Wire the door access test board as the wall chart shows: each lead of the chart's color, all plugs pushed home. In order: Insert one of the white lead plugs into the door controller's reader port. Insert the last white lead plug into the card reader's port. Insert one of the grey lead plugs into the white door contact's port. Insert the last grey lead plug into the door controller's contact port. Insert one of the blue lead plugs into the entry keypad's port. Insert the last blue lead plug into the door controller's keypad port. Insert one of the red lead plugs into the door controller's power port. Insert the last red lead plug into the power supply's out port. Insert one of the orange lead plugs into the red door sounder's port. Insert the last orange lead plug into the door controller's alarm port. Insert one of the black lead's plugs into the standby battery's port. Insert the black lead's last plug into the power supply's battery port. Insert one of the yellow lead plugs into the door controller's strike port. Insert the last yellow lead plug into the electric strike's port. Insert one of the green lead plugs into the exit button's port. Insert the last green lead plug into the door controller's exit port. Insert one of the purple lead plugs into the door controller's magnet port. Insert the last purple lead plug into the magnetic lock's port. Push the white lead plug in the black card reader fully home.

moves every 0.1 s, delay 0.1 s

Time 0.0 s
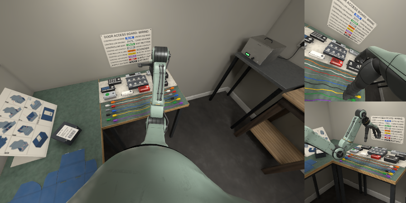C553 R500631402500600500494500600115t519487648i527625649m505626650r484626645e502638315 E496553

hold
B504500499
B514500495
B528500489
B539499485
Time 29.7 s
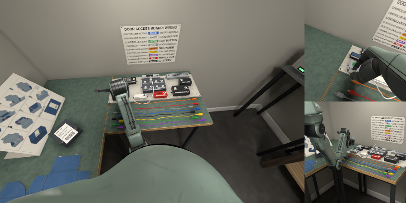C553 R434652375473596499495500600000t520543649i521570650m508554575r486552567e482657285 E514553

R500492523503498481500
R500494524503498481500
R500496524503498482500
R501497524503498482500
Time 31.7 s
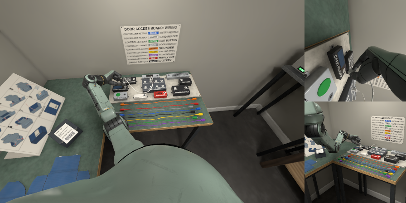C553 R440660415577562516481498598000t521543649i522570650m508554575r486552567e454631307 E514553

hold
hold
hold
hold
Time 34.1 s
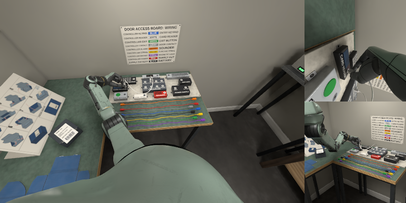C553 R440664415579560513480504598000t521544649i521570650m508554575r486552567e453629308 E514553

R503507499t503525490
R503508498
R503510497
R504512497
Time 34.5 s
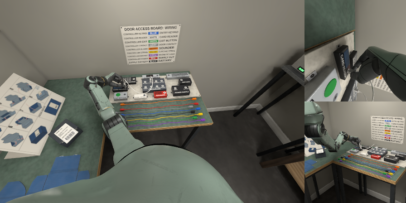C553 R440665415578561514480503598000t520544648i522571650m508554575r486552567e454629308 E514553

R505514497
R505513497
hold
hold
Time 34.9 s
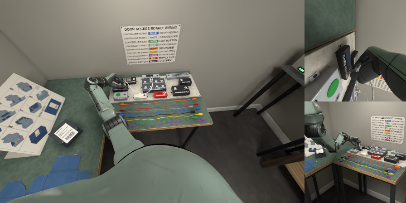C553 R441666415578561514480503598000t520545648i522571650m508554575r486552567e454630308 E514553

hold
R502506499t504521492i504475490
R500501500t501510497i501488496
R500501500t499500500i499500500
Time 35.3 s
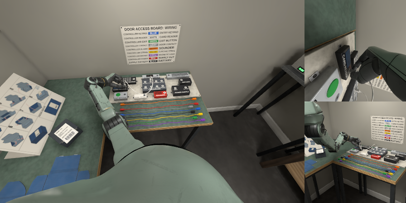C553 R441666415578561513481503598000t521544648i523571650m508554575r486552567e453629308 E514553

Rt499500500i499501500
Rt499500500i500501500
Ri500501500
Rt500499499i500501499
R499499500t500494499i499505499m500499502r500499502
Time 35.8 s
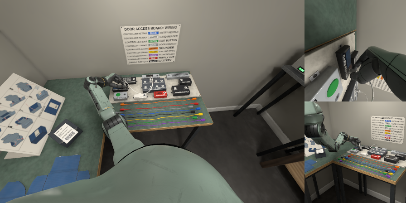C553 R441666415579561513481504598003t520542649i522574651m508554575r486552567e453629308 E514553

R492493498t500491499i499506499m500500502r500498506
R485486497500500501500t500493500i499504500m500499508r500497508
R484479495499500506500t500497501i500500501m500499505r500498508
R487475494498501511500m500499509r500499506
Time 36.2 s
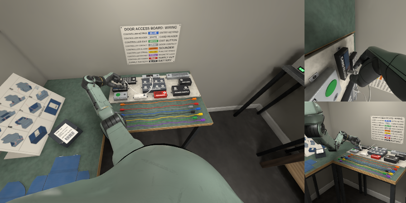C553 R436662414578562513481504598013t520535648i521579650m508553581r486549574e451627308 E514553

R494472493498502515500i500498500r500500504
R500473491498502517500m500500506
R503478485497502518500
R505485479497502518500m500500502r500500501
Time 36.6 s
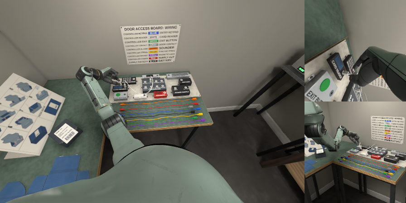C553 R433651410561579510482502598011t520535649i521578650m508552588r486548579e455630308 E514553

R506492475497502518500
R507497473496503517500
R507500472496503517500
R506503472496502517500
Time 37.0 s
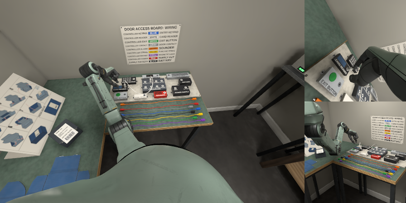C553 R434648399538593505484501599011t520535649i521578650m508552589r486548580e462638303 E514553

R507505473496502517500
R507505473496502518500
R507506473496502518500
R507506473496502518500
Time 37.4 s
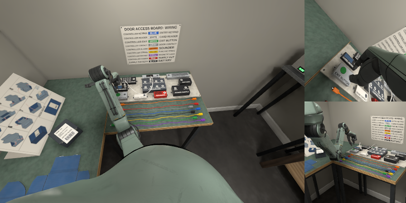C553 R436650386512599501485501599011t520535649i521578650m508552589r486548580e471647297 E514553

R507507473496502518500
R507507473496502518500
R507507473496502518500
R507508473497502518500
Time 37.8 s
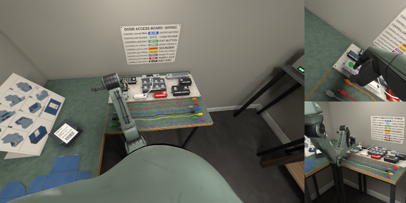C553 R437652374484599496487502599011t520535649i521578650m508552589r486548580e481655287 E514553

R506510473497502518500
R506512475496502518500
R505518480496502517500
R503523486497502516500
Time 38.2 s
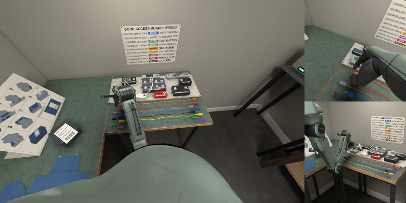C553 R438657363458591493490502599011t520535649i521578650m508552589r486548580e490663272 E514553

R500525491498501511500
R498524495
R498516499
R499508500
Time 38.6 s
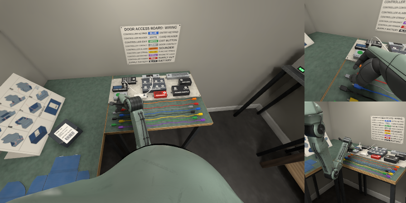C553 R438666359447584492491504599011t520535649i521578650m508552589r486548580e494665264 E514553

hold
hold
hold
R495508499t500503499i500498499
